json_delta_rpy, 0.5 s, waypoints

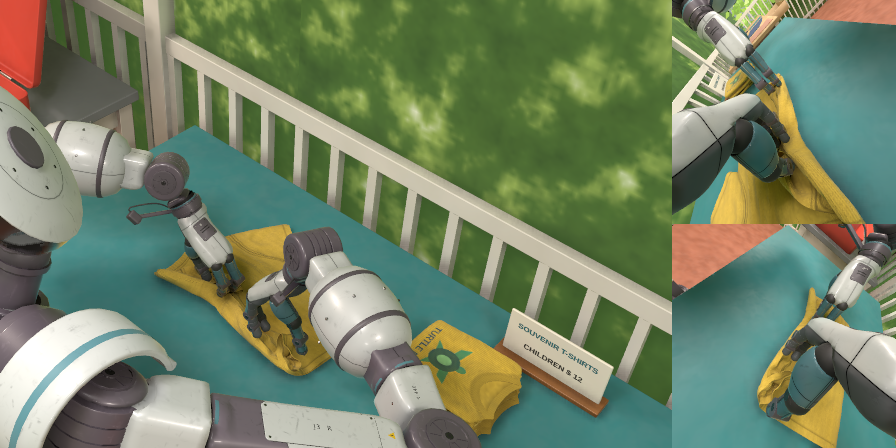R 576 -66 68, 1 -26 -97, 0 97 -26, 91, tips 21 2 153, 30 113 155, 6 113 155. L 619 157 33, 15 0 -99, 0 100 0, 31, tips 21 -33 153, 30 -84 155, 6 -84 155. Base. Camera -318 -859 1414, 60 45 -66, 65 -76 6

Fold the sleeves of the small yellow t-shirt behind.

{"right": {"position": {"x": -0.1, "y": -0.1, "z": -0.5}, "rotation": {"roll": 0.0, "pitch": 0.1, "yaw": 0.0}, "thumb": {"thumb_x": 0.1, "thumb_y": 0.0, "thumb_z": 0.0}, "index": {"index_x": 0.0, "index_y": 0.2, "index_z": 0.0}, "middle": {"middle_x": 0.0, "middle_y": 0.2, "middle_z": 0.0}}, "left": {"position": {"x": 84.4, "y": 8.1, "z": -0.3}, "rotation": {"roll": -0.1, "pitch": 8.9, "yaw": 0.0}, "grip": 0.28, "thumb": {"thumb_x": -0.1, "thumb_y": 1.9, "thumb_z": 0.0}, "index": {"index_x": 0.0, "index_y": -0.7, "index_z": 0.0}, "middle": {"middle_x": 0.0, "middle_y": -2.2, "middle_z": 0.1}}}
